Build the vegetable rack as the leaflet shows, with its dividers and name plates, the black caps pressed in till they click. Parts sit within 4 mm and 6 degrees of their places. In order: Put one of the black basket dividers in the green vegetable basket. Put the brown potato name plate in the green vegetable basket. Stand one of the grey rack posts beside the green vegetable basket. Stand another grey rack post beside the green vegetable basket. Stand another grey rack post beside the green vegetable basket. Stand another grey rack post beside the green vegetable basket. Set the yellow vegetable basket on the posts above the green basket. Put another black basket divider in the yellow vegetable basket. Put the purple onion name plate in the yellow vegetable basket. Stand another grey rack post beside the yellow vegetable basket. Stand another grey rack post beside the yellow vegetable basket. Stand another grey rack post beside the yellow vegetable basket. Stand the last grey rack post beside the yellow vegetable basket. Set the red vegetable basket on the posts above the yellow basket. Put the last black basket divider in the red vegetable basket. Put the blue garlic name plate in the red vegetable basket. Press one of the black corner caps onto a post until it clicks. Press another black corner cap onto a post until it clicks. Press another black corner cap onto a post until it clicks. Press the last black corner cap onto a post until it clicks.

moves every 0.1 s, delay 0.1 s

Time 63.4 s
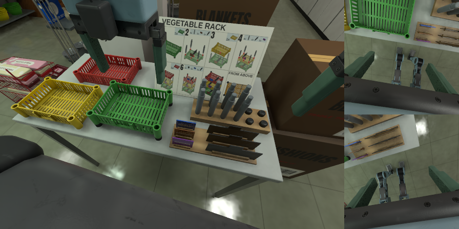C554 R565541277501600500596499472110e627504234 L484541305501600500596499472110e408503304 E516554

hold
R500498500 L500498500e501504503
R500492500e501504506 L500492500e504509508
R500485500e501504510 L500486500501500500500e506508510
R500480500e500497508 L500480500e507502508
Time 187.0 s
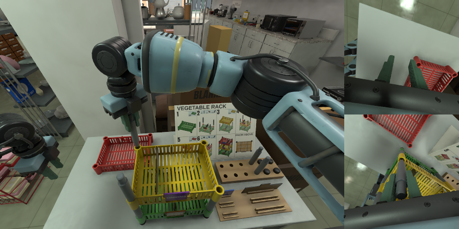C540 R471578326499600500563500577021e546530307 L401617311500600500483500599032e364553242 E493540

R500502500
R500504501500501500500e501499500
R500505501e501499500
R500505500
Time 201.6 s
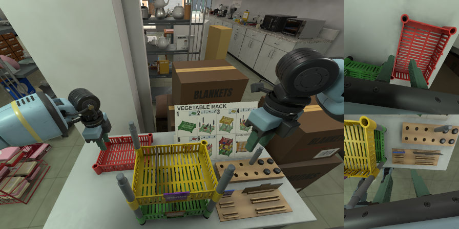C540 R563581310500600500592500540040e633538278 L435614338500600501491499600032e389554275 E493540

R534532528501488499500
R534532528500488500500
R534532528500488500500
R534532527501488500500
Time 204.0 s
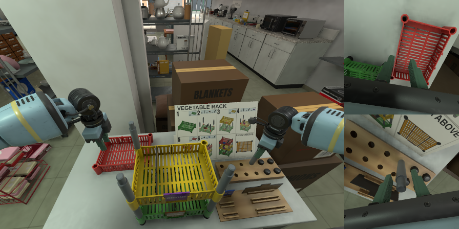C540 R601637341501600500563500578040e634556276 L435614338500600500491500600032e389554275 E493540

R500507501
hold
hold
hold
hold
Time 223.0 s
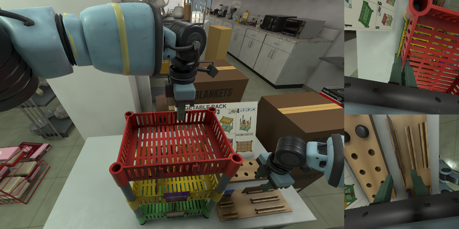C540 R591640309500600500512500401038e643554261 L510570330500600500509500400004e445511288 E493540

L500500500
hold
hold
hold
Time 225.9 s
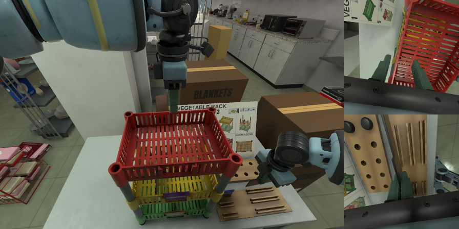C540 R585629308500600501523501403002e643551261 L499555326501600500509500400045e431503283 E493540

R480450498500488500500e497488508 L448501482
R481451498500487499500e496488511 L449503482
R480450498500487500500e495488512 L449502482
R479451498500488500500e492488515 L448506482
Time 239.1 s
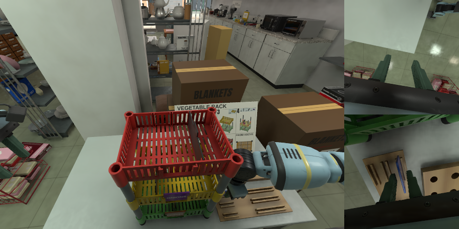C540 R557651305501600500487500599022e625569282 L407576294500600500509500400045e363527231 E493540

hold
hold
hold
hold
R500494500
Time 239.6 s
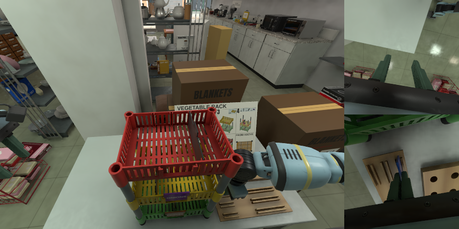C540 R557651305501600501487499599003e625569282 L407576294500600500509500400045e363527231 E493540

R500483500
R499469500
R498456499
R497448498499500500500e506477500
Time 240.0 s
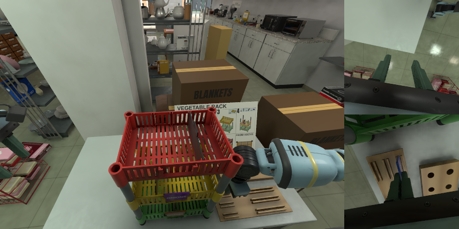C540 R557644305500600501487499599003e627566282 L407576294500600500509500400045e362527231 E493540

R496445498e505476501
R495445498499500501500e503477502
R495447498e502478503
R495445498
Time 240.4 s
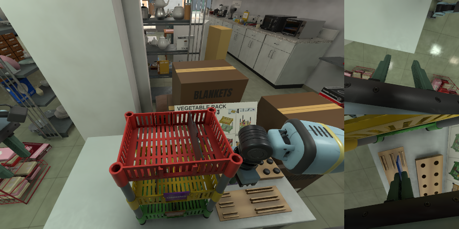C540 R555619304500600500488500599003e629554282 L407577294500600499509499400045e363527231 E493540

R495444498
R494446497500500501500
R494446497
R495445497
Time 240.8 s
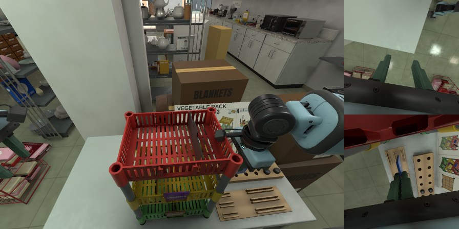C540 R554598304499600501488499599003e629547284 L407577294500600500509500400045e363527231 E493540

R495446498499500500500e492475507
R495446498e492473506
R495445498500500501500
R494446497500500501500
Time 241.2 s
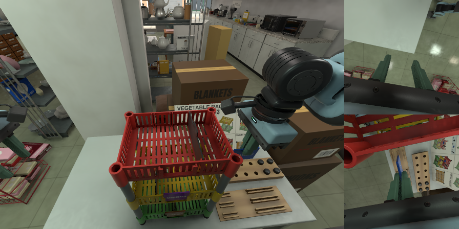C540 R552575303499600500488500599003e626537286 L407577294500600500509500400045e363527231 E493540

R494448497e490468502
R494454497e491464498
R492465497500500501500e493470497
R485478494500500502500e489479502
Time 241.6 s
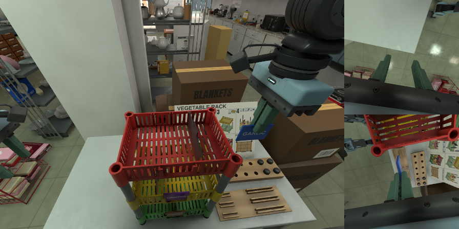C540 R549552302498600500488500599003e621524287 L407577295500600500509500400045e363527231 E493540

R474486490500501503500e483483507 Le500499499
R462492486499501503500e477484512
R453496482499501504500e469485516
R448496480500501505500e465483515
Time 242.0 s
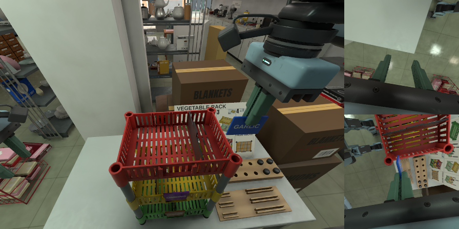C540 R536545297495600499489500599003e610513291 L407577294500600499509499400045e362527231 E493540

R448499479500501505500e463484514
R450503480499501505500e461487513
R452506482499501505500e463491512
R463512486e470501513
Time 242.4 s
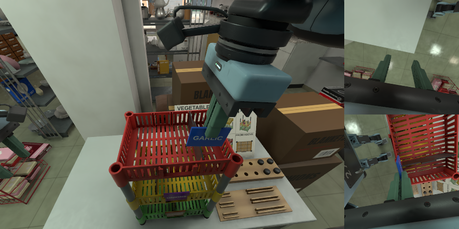C540 R517545289489599499491499600003e598508296 L407576294500600500509500400045e363527231 E493540

R478518492500500502500e482510512
R491516497500500502500e494508506
R498509500e500504502
Re501502501
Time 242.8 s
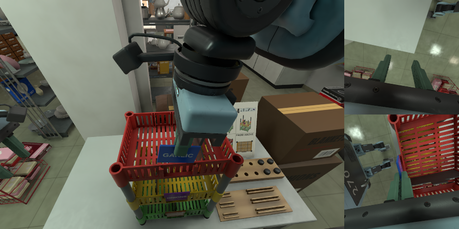C540 R506551284485599499491500600003e589510300 L407577294500600500509500400045e363527231 E493540

hold
hold
hold
hold
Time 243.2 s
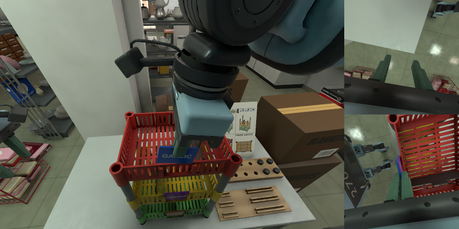C540 R506552285485599499491500600003e589511301 L407577295500600500509500400045e363527232 E493540

hold
R500502500500500499500
R500504501500500498500
R500506501
R500506500
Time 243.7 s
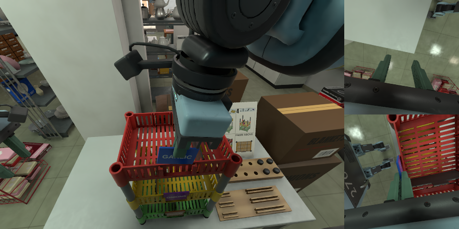C540 R506553285486599499491500600003e588511301 L407577295500600500509500400045e363527232 E493540

R500506500
R500505501
R501503502
R502501502
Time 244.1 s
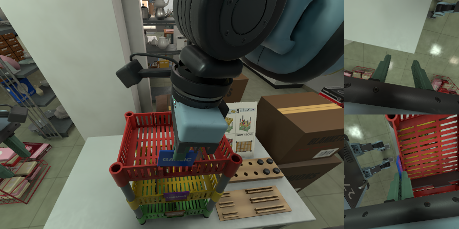C540 R506555286486599499491500600003e588512301 L407577295500600500509500400045e363527232 E493540

R503500502
R504500501
R504501500500500499500
R503501500500500497500
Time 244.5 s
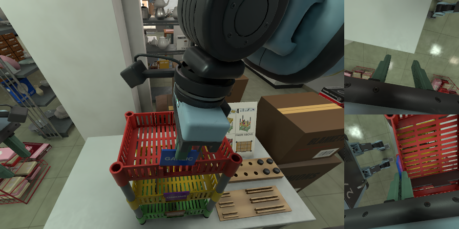C540 R507555286486599499491500600003e589513301 L407577295500600500509500400045e363527232 E493540

R500502501501500495500
R498503500501500493500
R497504499501500493500
R498504499501500494500
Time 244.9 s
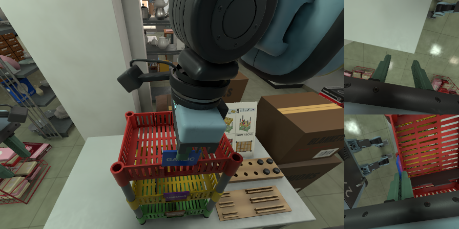C540 R507556286493600500491500600003e586512302 L407577295500600500509500400045e363527232 E493540

R498504500500500495500
R498505500500500496500
R499505499500500497500
R499505499
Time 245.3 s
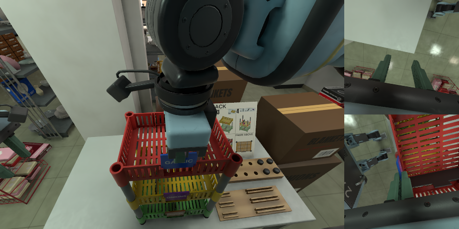C540 R506559286501600500491500600003e580510302 L407577295500600500509500400045e363527232 E493540

R500506500
R500506500
R500505500
R500505500e501499500
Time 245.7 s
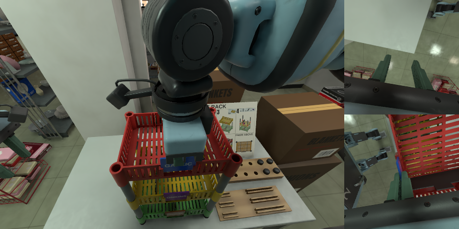C540 R506561286502600500491500600003e580511303 L407577295500600500509500400045e363527232 E493540

R500506500
R500506500
R500505500
hold
